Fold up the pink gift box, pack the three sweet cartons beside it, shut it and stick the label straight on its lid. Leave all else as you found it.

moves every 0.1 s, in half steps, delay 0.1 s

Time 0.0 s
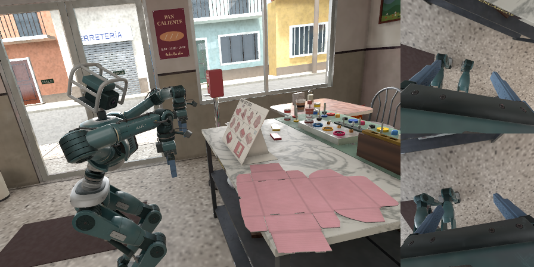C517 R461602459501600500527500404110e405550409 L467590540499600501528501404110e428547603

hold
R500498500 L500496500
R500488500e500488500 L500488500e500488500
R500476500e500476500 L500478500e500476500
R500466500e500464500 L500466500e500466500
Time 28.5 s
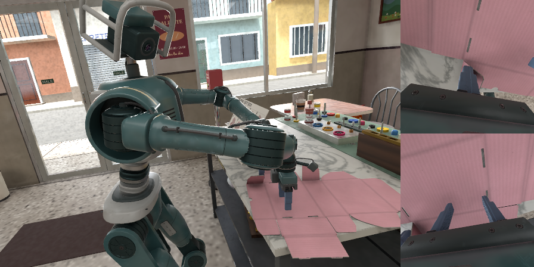C517 R560626423500600500494500400064e527545359 L550624466500600500494500400000e520545530

R486502476500500500460 L531510478500500500540
R471502450500500500460 L562518454500500500540
R465504437500502500460 L571520445500502500540
R465504439500502500460 L561518452500502500540
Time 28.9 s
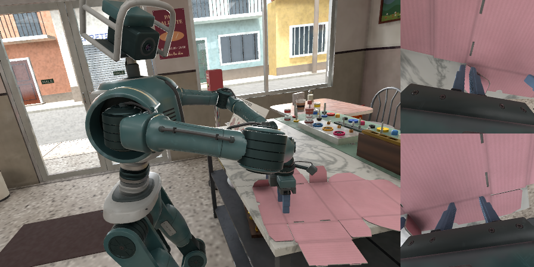C517 R556626416500600500494500400048e526544354 L559626460500600500494500400016e523547524

R465502442500502500460 L549514464500500500540
R464500440500500500466 L540512469500500500540
R464502440 L531508476499502498536
R465502442500502500500 L522508482
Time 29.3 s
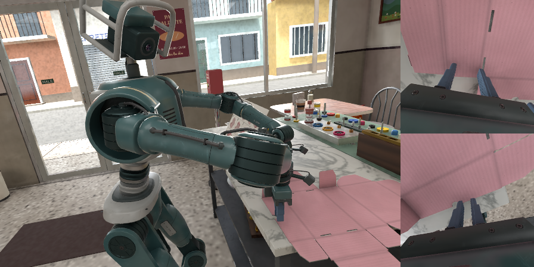C517 R548627403500600500494500400012e520543341 L569629452499600500493500400052e527550511

R465504443 L513514494
R467508447 L504520498
R474514457 L500522500
R483520470 L500522500
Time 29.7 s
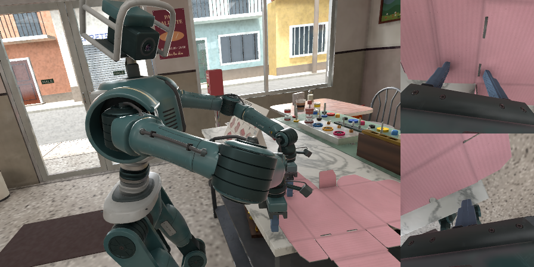C517 R541628392501600500493500400000e513542329 L571632451500600500493500400074e527552507

R492528484
R499532494
R502522499
hold
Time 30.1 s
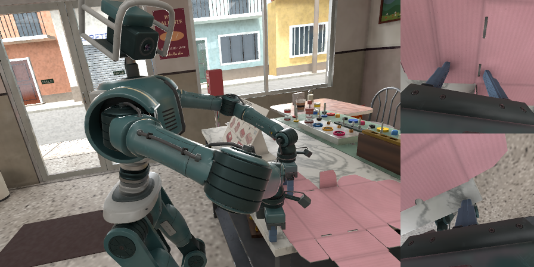C517 R539633389501600500493500400000e511544327 L571632451501600500493500400074e527552506

hold
R503478501 L498514501
R504454498501498502500 L496506504
R512458492500488500500 L480506519
R518482487500476500500 L463506534500498500500
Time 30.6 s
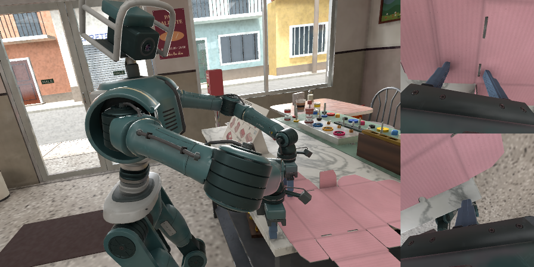C517 R540628388500600500493500400000e510542326 L571632451500600500493500400074e527552506

R522496482500472500500e498488496 L454506543
R524498481500472500500e498490496 L455506545498498501500
R514500488500482500500e498492496 L455506545498498501500
R504500496 L455506545501496502500
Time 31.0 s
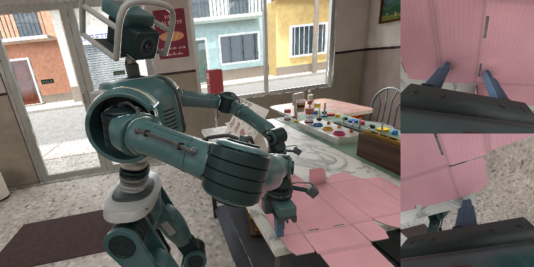C517 R543626385500600500509500400000e510539325 L564632457501600500494500400074e524550517

R500500500 L454506543
L454506543
L453506545498498501500
L458506541
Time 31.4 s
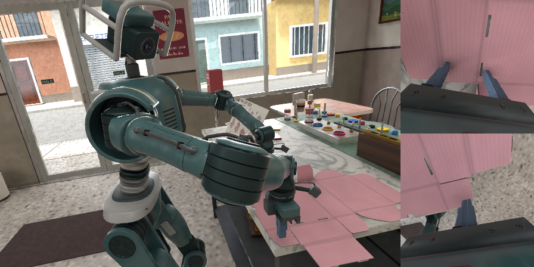C517 R544626384500600500514500401000e510539325 L554632467500600500495500400074e520549528

L471506528
hold
hold
hold
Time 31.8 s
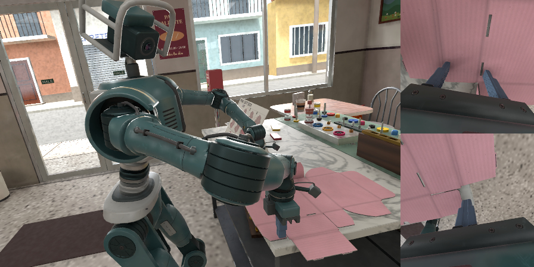C517 R544626384500600500514500401000e510539325 L548632473500600500496500400074e516548534

L498490501
R502502499 L502478495500498500500
R503508496 L519478471500492500500
R501514493 L535490445500488500500
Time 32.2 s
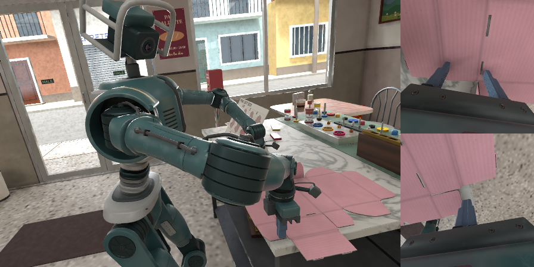C517 R544626384500600500514500401000e510539325 L548630472500600500497500400074e516547535

R501520493500502500500 L544500431500484500500
R502520495 L545502429500484500500
R501518497 L543500430498484501500
R502518499 L541502435500484500500
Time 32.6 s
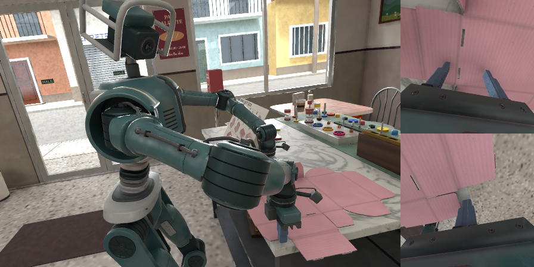C517 R545629383500600500513500401000e509540325 L556629459500600500507500400074e523549522

R500518500 L527514460
R500516500 L510528484
R500510500 L500530500
L498524501
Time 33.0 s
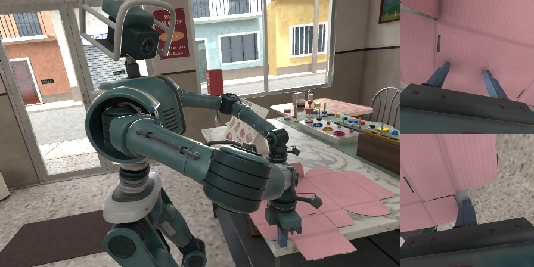C517 R545633383500600500513500401000e510542326 L562631450500600501514501401074e526552511

L499522503
L499522503498500501500
hold
hold
R498504514
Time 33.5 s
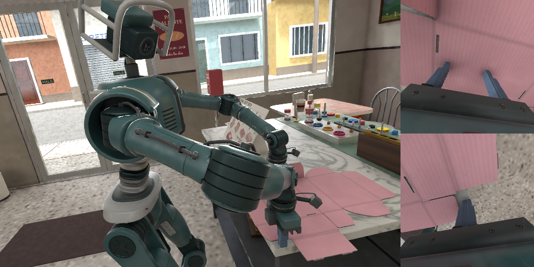C517 R545633383500600500513500401000e510542326 L562632450500600500514500401074e526552510

R495502525
R495502525
R499500512
R501494506 L497524504
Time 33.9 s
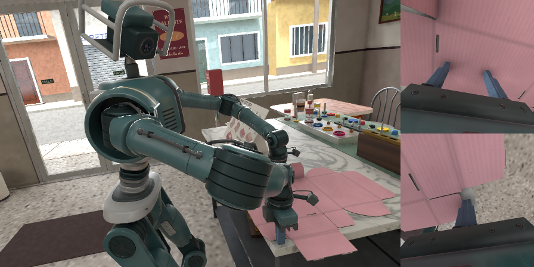C517 R544633386500600499513499401000e511543327 L563632450500600500514500401074e526552510

R501486506
R502478508
R503472510
R501466515
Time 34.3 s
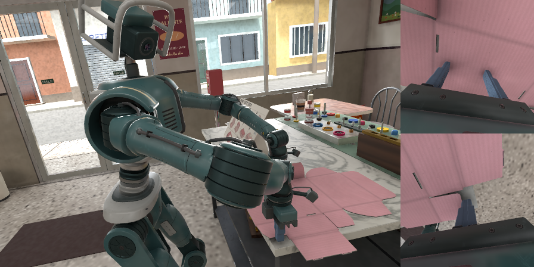C517 R544630386500600499513499401000e511542327 L563632450500600500514500401074e526552511

R500462522
R498462528
R499464534
R497474548
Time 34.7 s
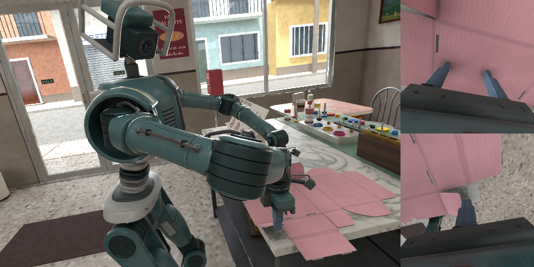C517 R543622390500600499513499401000e512538327 L563632450500600500513500401074e526552511

R495486563e528494535
R492500573e535502548
R493510568e533506548
R493522563 Le498504501
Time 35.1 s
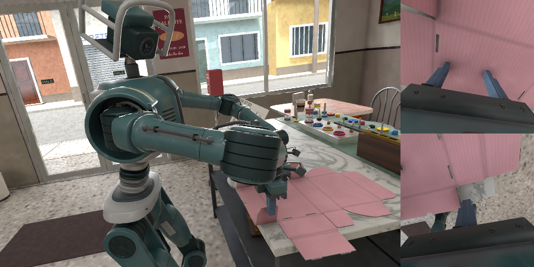C517 R542619402500600500513500401000e517537334 L563632450500600500514500401074e526552511

R494536556
R497546544
R498552528
R500550513
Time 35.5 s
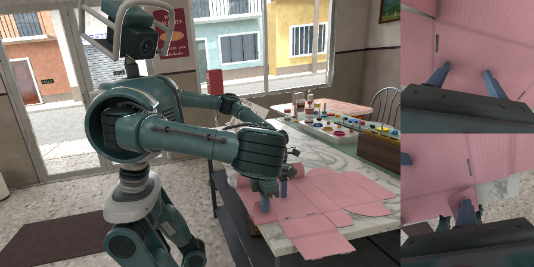C517 R540626413500600500513500401000e522541344 L563632450500600500514500401074e526551510

R502542504
R503524501
R502516495
R496490469498494501500
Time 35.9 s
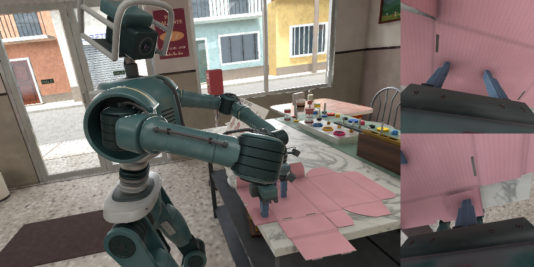C517 R540631414501600501513500401000e523545347 L563632450501600500514500401074e526551510

R484460441498490501500
R460452428500492500500
R439464441500496500500
R438492473
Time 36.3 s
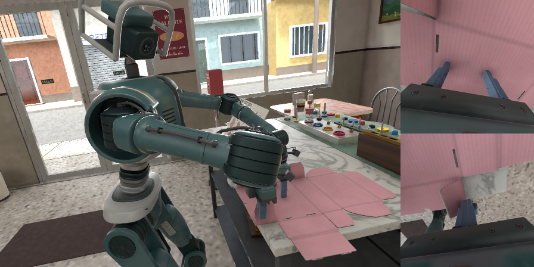C517 R534624403501600500518500402000e518540337 L563632450500600500514500401074e526551510

R456510506
R490506516
R521490512
R539472507
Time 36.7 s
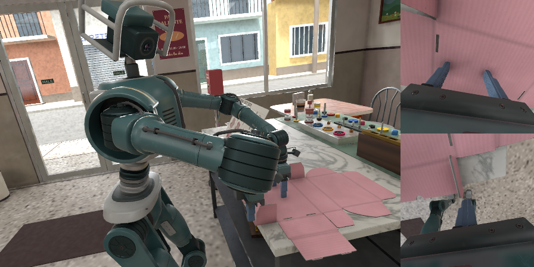C517 R527624403500600500519500402000e516540333 L563632450500600500514500401074e526551510

R544460507
R551460508
R558464509
R563474509
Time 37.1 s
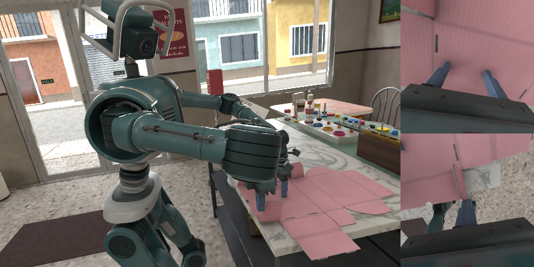C517 R536616404499600500519500402000e518537335 L563632450501600500515500401074e526551510

R570482510
R570494510
R572504511
R570512510e519502533
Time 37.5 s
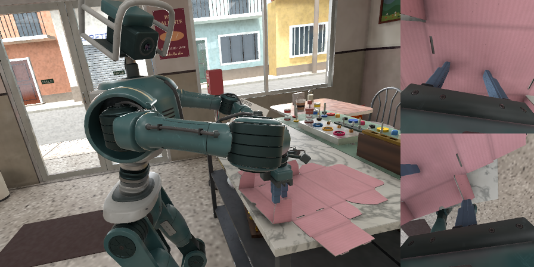C517 R549612406499600500519500402000e520535339 L563632450501600500515500401074e526551510

R561510510502500499500 Le498508501
R537480511502504499500e508490516
R520454508501510497500
R544464498
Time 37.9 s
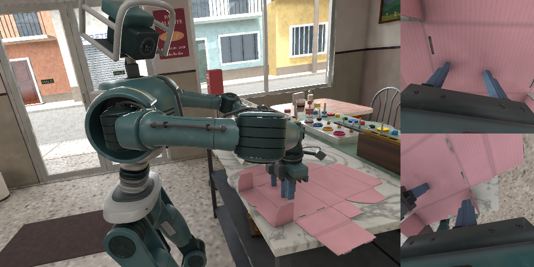C517 R559611408500600500516500401000e523534345 L563632450501600500515500401074e526551510

R584484485501504497500
R599512466502502495500
R593526449501500488500
R586538440502500486500
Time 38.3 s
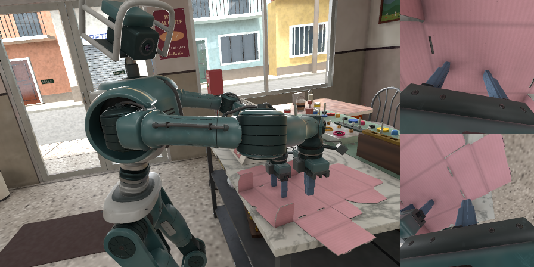C517 R575609404503600501513500401000e525534348 L563632450500600500515500401074e526551510

R582548440501500484500
R575562449501500484500
R566572463500500487500
R549570478499500489500
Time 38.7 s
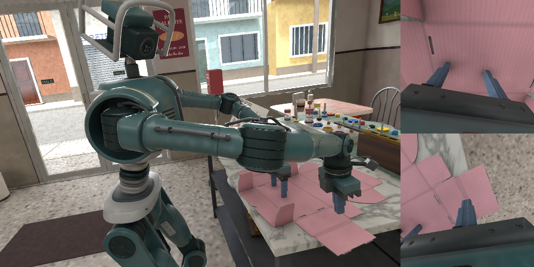C517 R591619393513599502513500401000e525540349 L563632450501600500515500401074e526551510

R534560488501500493500
R517550494
R508540498501500497500
R504524500
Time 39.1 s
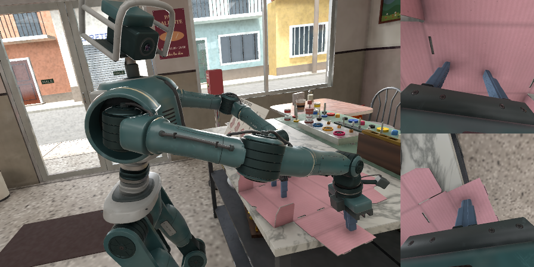C517 R596631390516599503514500401000e525549355 L563632450501600500515500401074e526551510

hold
hold
R500484500 L495514503
R500464500 L493508504
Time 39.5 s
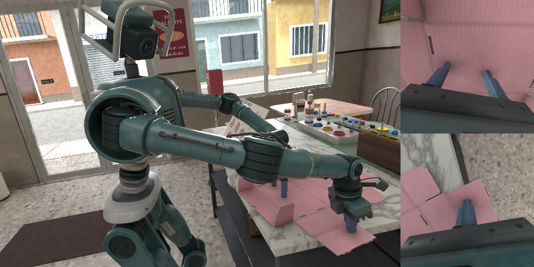C517 R596632390517598503514500401000e525550356 L563632450501600500515500401074e526551510

R496466500500502500500 L491506504498512501500
R489486501500504500500 L487506506500522500500
R485502501498506501500 L487506506500526500500
R487504500500506500500 L488506508498526501500
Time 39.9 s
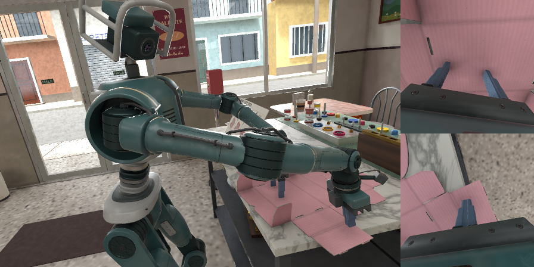C517 R595627390518598502512500401000e525546352 L561632451500600500505500400074e526550511

R487502500500504500500 L488506508500526500500
R487502500500504500500 L488508508500524500500
L492516506500516500500
L496522504
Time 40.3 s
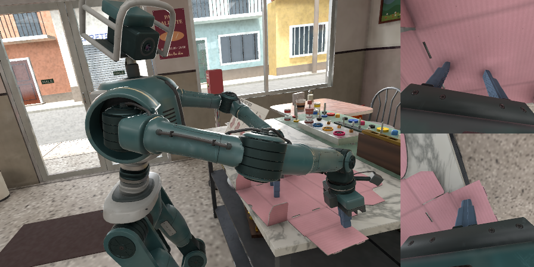C517 R592627390518598501508500400000e524546350 L559632452500600500488500401074e526550513

L496524504
R501502502501500502500
hold
hold
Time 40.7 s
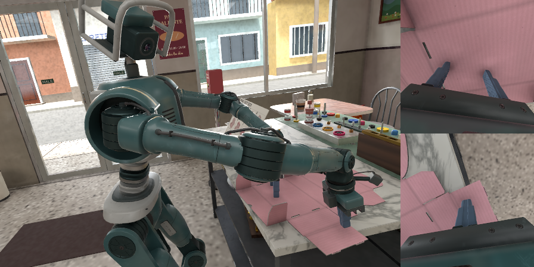C517 R592627390517598502508500400000e524546350 L559632451501600500487500401074e526550513

hold
hold
R504504500
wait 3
L496496504498502501536
L496474504
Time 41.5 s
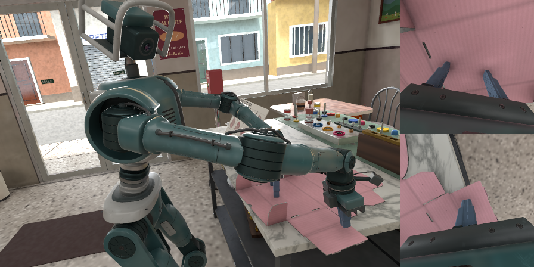C517 R592627390517598502508500400000e524546350 L559632451501600500487500401074e526550513

L501470502
R500498500 L500482500
hold
hold
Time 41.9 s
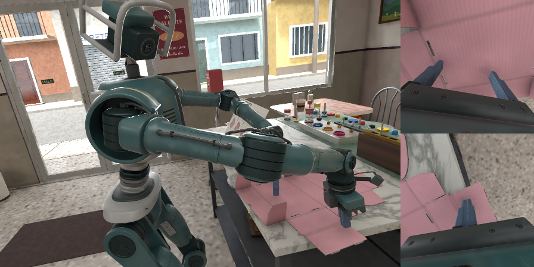C517 R592627390517598502508500400000e524546350 L558627452500600499487499401106e526548515

hold
hold
B500498503
B502493511
B505486522
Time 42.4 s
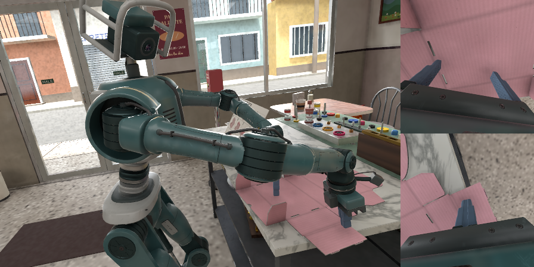C517 R593627391517598502508500400000e524546350 L559627452500600499487499401110e526548515

B509478532
B511472540
B512469546
B512468548
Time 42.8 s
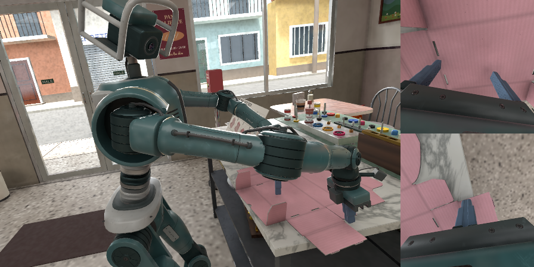C517 R599627396517598503517500401000e535546349 L560627454500600499495499400110e522548514

B512469547
B510471542
B508476535
B506483525
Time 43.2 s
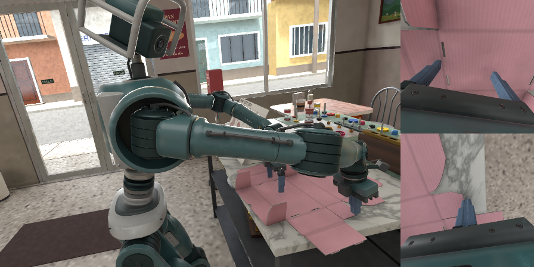C517 R608627404516599505530500405000e551546350 L562627457500600499509499400110e515548511

B504491514
hold
hold
hold
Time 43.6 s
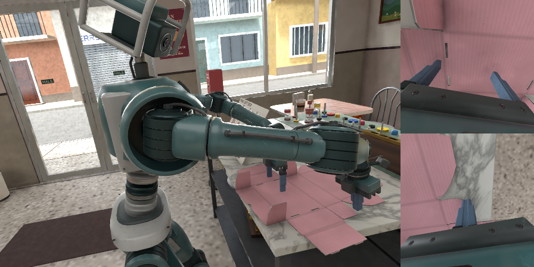C517 R612627408516599506535500406000e557546351 L562627458500600499514499401110e513548510

hold
hold
R488500486497502508500 L484504472500490500500
R478500469495506516500 L471506445503482501500
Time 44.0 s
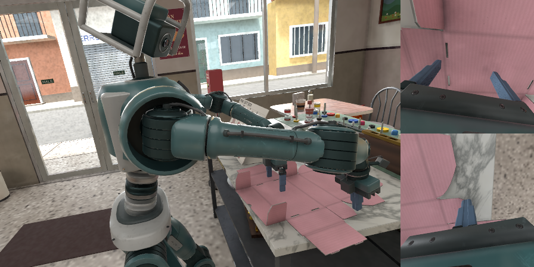C517 R611627408516599506535500406000e557546351 L562627458500600499514499401110e513548510

R474500461495506521500 L464508431503478501500
R476502465494506519500 L466508436503480501500
R483512479495504512500 L476518461501488502500
R492524493 L490528485
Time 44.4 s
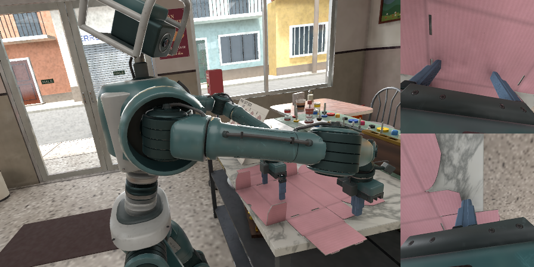C517 R607627401504600502531500405000e556546348 L556629446500600501528501404110e516550504

R499530498 L500532500
R502528499 L501526502
R502520499 L498528505
hold
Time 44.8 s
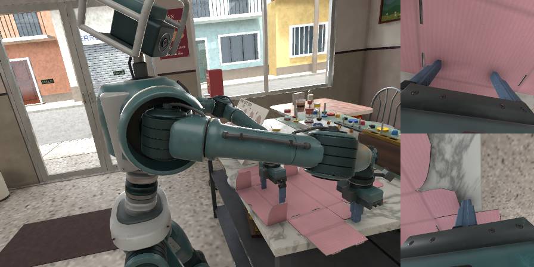C517 R605632400502600500530500405000e556548349 L555632443500600500530500404110e517552502

hold
R500504513
R497502521
R497502521501500502500
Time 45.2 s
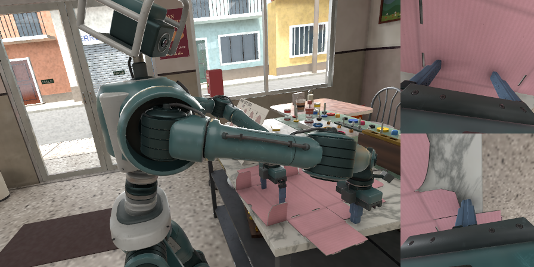C517 R605633401502600500530499405000e556549350 L555632443500600500530500404110e517552502

hold
R500494504
R501486506
R499478507
